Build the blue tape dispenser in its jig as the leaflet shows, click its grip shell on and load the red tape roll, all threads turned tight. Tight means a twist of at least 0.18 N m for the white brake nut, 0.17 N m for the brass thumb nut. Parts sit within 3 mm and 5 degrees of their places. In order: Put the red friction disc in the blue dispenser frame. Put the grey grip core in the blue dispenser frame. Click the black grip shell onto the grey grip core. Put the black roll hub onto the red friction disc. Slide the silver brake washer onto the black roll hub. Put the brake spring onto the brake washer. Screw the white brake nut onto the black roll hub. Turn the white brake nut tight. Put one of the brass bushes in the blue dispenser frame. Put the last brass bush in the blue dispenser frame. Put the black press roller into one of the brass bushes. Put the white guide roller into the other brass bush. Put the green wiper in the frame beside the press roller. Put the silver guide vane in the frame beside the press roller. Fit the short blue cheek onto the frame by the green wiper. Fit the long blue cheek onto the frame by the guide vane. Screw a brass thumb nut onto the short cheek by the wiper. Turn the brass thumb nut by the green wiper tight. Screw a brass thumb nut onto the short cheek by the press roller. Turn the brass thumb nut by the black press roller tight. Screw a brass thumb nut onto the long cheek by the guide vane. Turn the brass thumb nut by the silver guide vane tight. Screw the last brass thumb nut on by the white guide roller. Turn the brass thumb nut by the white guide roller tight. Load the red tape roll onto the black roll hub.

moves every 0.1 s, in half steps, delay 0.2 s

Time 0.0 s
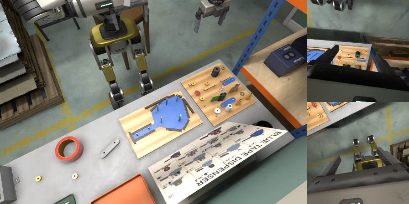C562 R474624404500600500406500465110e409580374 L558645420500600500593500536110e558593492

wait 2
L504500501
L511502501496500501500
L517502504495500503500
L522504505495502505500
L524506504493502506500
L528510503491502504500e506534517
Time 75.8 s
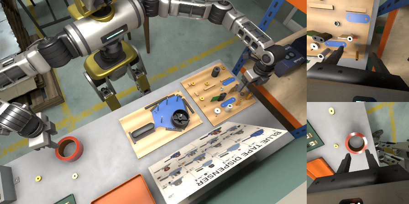C562 R402665297500600500464500593044e341628331 L604683363500600500594500535083e567629425

L502500500500498500460
L500500500500500500469
hold
hold
hold
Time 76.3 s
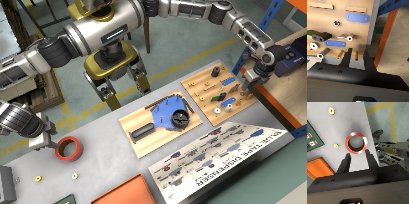C562 R402665297500600500464500593044e341628331 L605683363500600500593500536035e567629425

L500510500
L502526500
L502544500
L500560500
L500560500
L500546500
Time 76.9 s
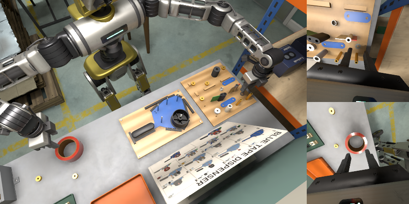C562 R402665297500600500464500593044e341628331 L605691363500600500593500536035e567633424

L500526500
L500510500
hold
hold
L500504500500500500481
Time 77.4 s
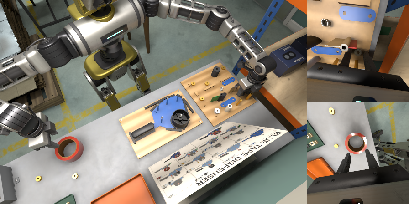C562 R402665297500600500464500593044e341628331 L605699363500600500593500536035e566635423

hold
hold
hold
L500494500
L500472500500500500494
L500440500e507468504
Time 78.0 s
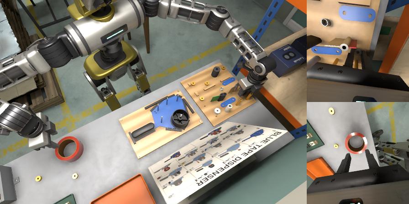C562 R402665297500600500464500593044e341628331 L605699363500600500593500536021e566635423

L500410500
L486400495500500502500
L463406485
L437430471
L414466460
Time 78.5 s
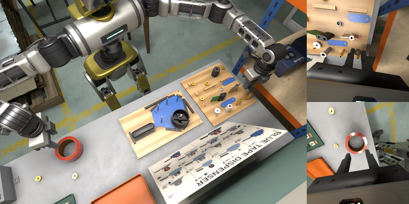C562 R402665297500600500464500593044e341628331 L603679362500600500593500536021e567628425

L400490453e499496486
L393500453e497500478
L393500453499500502500e495502472
L396500454
L396500454
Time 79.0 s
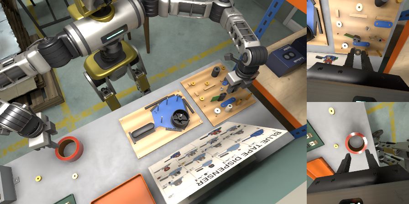C562 R402665297500600500464500593044e341628331 L577671350500600500593500536021e567625422

L395500452500500502500
L395500452
L395500452499500502500e480496443
L396500454
L398502456
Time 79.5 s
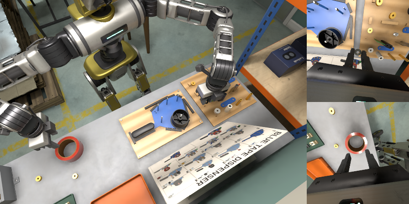C562 R402665297500600500464500593044e341628331 L547671338499600500593501536021e563626409

L416508461
L446518474
L472522486
L488524495
L498520499
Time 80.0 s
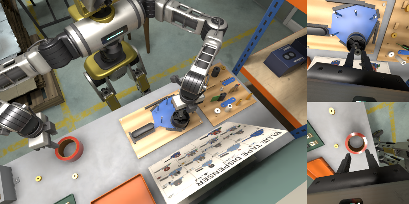C562 R402665297500600500464500593044e341629331 L525675328498600499593502536021e555627394

L500512500
L502506501
hold
hold
hold
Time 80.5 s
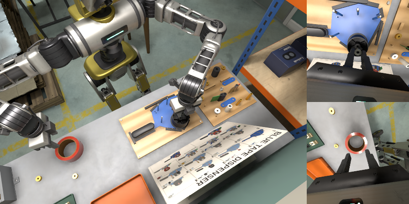C562 R402665297500600500464500593044e341629331 L525678328498600499593502536021e555629394

L500502500
L498506500500500502500
L498510500
L498510500
L500510500
L500508500
L500508500
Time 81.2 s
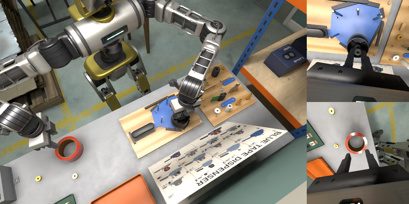C562 R402665297500600500464500593044e341629331 L525680328497600499593503536021e555630394

L500508500
L500506500
hold
hold
hold
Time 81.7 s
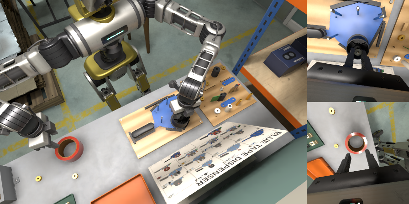C562 R402665297500600500464500593044e341629331 L525682328497600499593503536021e555631394

L500514500
L500526500
L500528500
L500522500
L500514500
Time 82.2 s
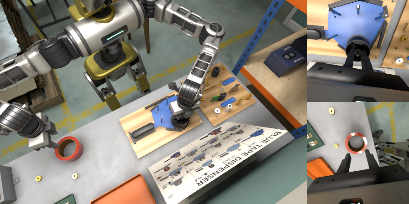C562 R402665297500600500464500593044e341629331 L525686328497600499593503536021e555633394

hold
hold
L500500500502500500510
L500500500502500500509
hold
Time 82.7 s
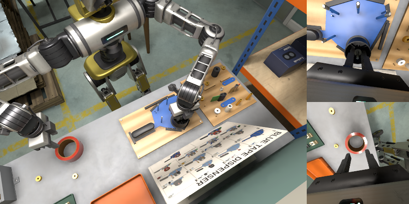C562 R402665297500600500464500593044e341629331 L525688328497600500593503536026e555634394

hold
L500496500
L500476500
L502450501
L510420508500502500500
L525406518
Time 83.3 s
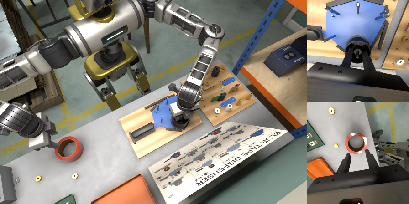C562 R402665297500600500464500593044e341629331 L525684328497600500593502536030e555632394

L556430542500504500500e531462548
L584466563500506498500
L599488572500508498500
L599498574500510500500
L597502575502510500500
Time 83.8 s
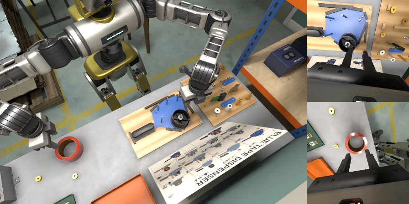C562 R402665297500600500464500593044e341629331 L537667337498600500594502533030e561624404

L597502575502510500500
L599500574501508498500e513494583
L597504573501508498500e507494577
L587526567500508498500e502508565
L574550556500508500500e499516554
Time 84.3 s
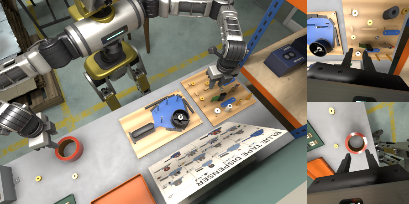C562 R402665297500600500464500593044e341629331 L567667359499600500597501524030e568625432

L545558532e498512533
L515554511501502498500e499516511
L502540501e499512504
L500526498e499510502
L500514500e500508498
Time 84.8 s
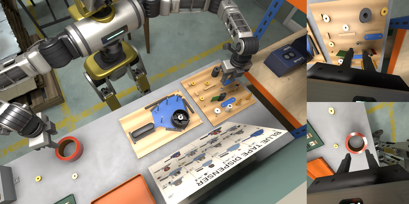C562 R402665297500600500464500593044e341629331 L580680369500600501598500519030e568629440

L498510500e500502500
hold
hold
hold
L500516500498500500500
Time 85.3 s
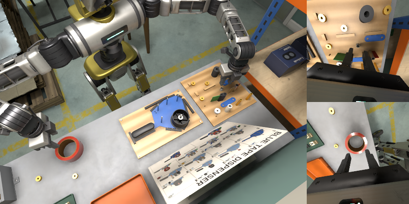C562 R402665297500600500464500593044e341629331 L580683369500600500598500519030e568629440

L500534500
L500552500
L500560498
L500550498
L500532500
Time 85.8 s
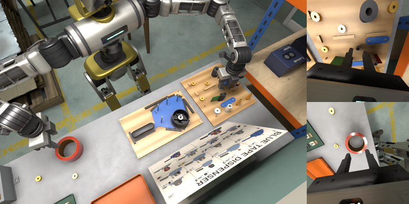C562 R402665297500600500464500593044e341629331 L580692369499600500598501519030e568632440

L500516500
hold
hold
hold
L500500502500500500480
hold
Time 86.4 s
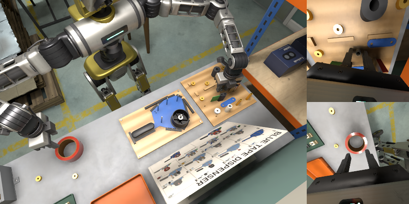C562 R402665297500600500464500593044e341629331 L580698369500600500598500519030e567635440

hold
hold
L500486500
L500464500
L500434498
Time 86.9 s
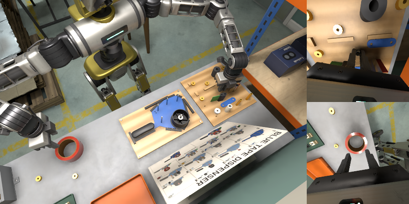C562 R402665297500600500464500593044e341629331 L580698369500600500598501519013e567634440

L500404498
L483396488e504462491
L454410466500502502500
L429442446502504501500
L413476431500504500500
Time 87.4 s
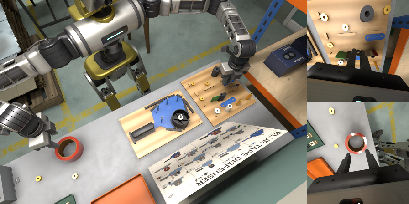C562 R402665297500600500464500593044e341629331 L577676367500600499598501519013e568627437

L403496427498506500500
L401500426500506502500
L401500426500504502500e482496414
L403500425499504502500
L403500427499506502500
